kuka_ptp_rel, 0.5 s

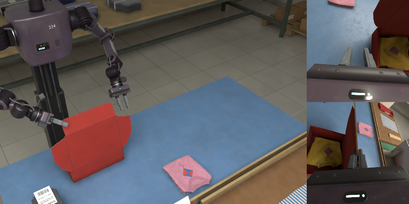R joints 86 64 -110 106 -16 16 30, 538 -113 348, 35 76 -54, 84 0 54, 3. L joints -33 38 1 125 -20 -44 54, 422 264 210, 64 -7 -76, 0 -100 9, 29. Torso joints 931. Base. Camera 1748 -429 1350, -67 45 -60, 56 83 -1

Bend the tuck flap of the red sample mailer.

R: PTP_REL {A1 -5.56, A2 3.26, A3 -1.50, A4 3.98, A5 12.05, A6 -5.43, A7 -12.88}
R: GRIP(3.7)
L: PTP_REL {A1 0.06, A2 -0.01, A3 -0.04, A4 -0.03, A5 -0.01, A6 -0.03, A7 0.00}
